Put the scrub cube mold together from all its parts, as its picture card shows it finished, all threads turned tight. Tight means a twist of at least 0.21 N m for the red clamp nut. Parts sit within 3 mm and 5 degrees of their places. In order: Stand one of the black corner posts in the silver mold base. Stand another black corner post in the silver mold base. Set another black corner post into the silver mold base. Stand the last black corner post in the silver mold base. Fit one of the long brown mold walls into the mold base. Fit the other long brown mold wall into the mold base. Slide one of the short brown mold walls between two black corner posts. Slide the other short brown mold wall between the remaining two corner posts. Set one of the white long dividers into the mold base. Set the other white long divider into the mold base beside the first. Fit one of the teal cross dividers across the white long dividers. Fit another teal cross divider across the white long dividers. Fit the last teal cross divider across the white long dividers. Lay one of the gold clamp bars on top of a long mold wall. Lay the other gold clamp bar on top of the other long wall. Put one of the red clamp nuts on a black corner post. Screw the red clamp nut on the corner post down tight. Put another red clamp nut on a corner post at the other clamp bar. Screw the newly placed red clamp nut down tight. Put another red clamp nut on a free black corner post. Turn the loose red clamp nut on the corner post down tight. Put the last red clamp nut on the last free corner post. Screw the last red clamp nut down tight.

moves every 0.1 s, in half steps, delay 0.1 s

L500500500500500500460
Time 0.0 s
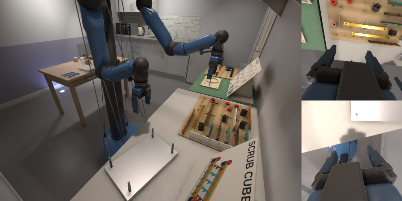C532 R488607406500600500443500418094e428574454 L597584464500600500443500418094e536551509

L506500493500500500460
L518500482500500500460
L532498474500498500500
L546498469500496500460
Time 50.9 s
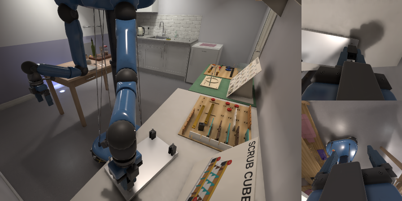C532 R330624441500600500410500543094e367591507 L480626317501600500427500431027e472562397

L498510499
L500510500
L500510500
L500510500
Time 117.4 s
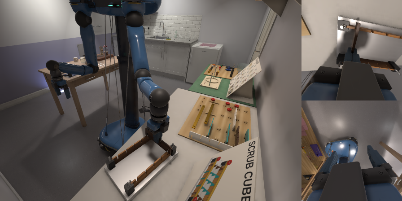C532 R337632478500600500410500543094e374599544 L507627366500600499427500431005e487578443

L500510500
L500510500
L500510500
L500510500
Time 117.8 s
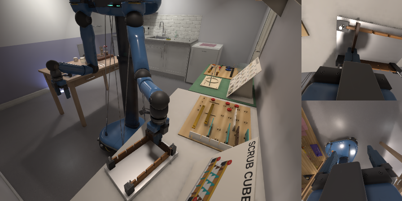C532 R337632478500600500410500543094e374599544 L507629366500600499427500431005e487578444

L500510500
L500510500
L499510502
L499510502
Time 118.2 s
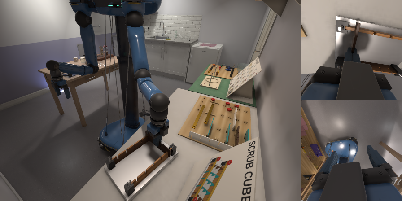C532 R337632478500600500410500543094e374599544 L507632366500600499427500431005e487578444

L500510500
L500510500
L500510500
L500508500
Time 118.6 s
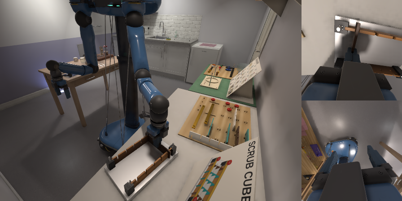C532 R337632478500600500410500543094e374599544 L507634366500600499427500431005e487578444

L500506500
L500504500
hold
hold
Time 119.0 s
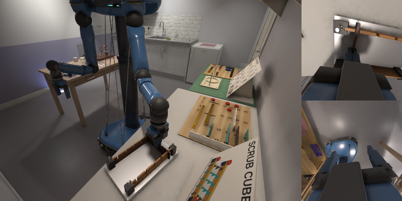C532 R337632478500600500410500543094e374599544 L507636366500600499427500431005e487578444

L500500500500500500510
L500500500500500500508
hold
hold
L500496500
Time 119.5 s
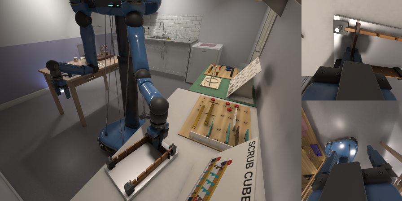C532 R337632478500600500410500543094e374599544 L507636366500600499427500431013e487578444

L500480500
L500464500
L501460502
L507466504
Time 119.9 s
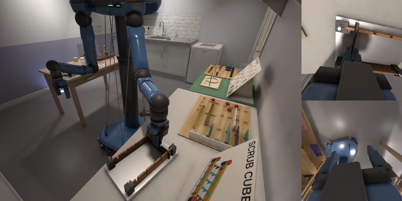C532 R337632478500600500410500543094e374599544 L507631366500600499427499431013e487578444

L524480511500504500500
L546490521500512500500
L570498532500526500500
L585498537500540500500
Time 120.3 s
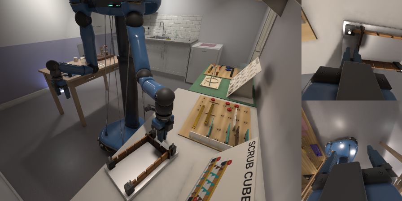C532 R336632478500600500410500543094e374599544 L515627369500600499423499437013e490579445

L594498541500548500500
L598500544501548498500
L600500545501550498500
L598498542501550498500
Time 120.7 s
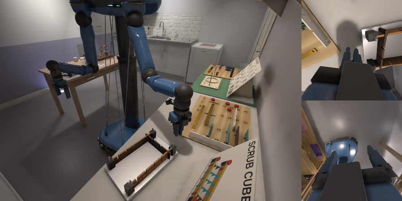C532 R337632478500600500410500543094e374599544 L536627379500600499405500468013e498579449

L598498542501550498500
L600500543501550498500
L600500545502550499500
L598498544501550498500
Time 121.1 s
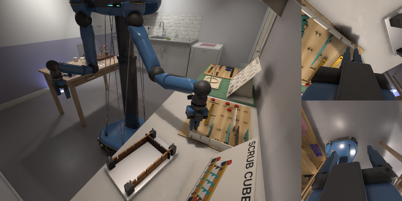C532 R337632478500600500410500543094e374599544 L558627388500600499400500505013e508577452

L598498544500550500500
L596498542500548500500
L587500537501542498500
L572504533501532498500
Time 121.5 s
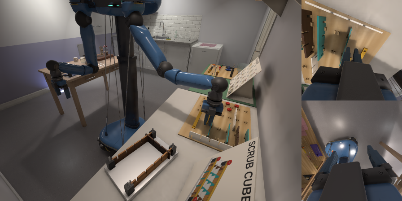C532 R337632478500600500410500543094e374599544 L577626396499600499407500537013e520570453

L550510522501518498500
L530512513
L512508503
L502502501
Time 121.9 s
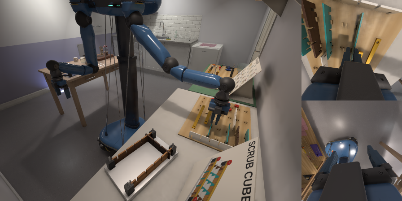C532 R337632478500600500410500543094e374599544 L589629402500600500414500551013e528563453

hold
hold
B500501500
B503509500
B506522499
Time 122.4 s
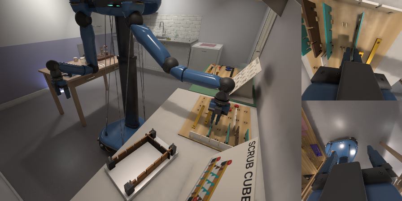C532 R337632478500600500410500543094e374599544 L589629402501600500414501551013e528563453

B510536499
B512545499
B512548500
B511545500
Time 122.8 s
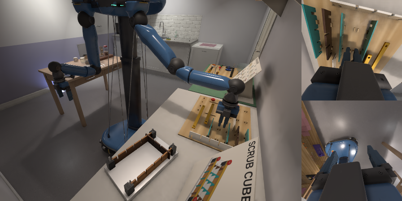C532 R347632469500600499410500543094e385599535 L599628392501600499414501551013e538563444

B509535499
B506521499
B502507500
hold
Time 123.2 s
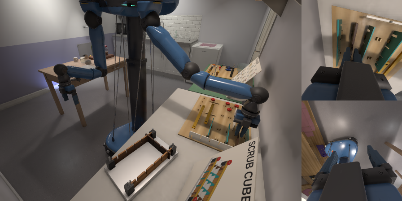C532 R361632457499600500410499544094e398599524 L613630380500600500414500551013e551563433

hold
hold
hold
hold
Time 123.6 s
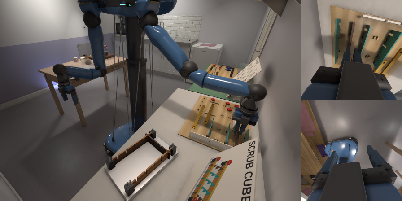C532 R359632459500600499410500543094e397599524 L611628382501600499414501551013e551563433

hold
hold
hold
hold
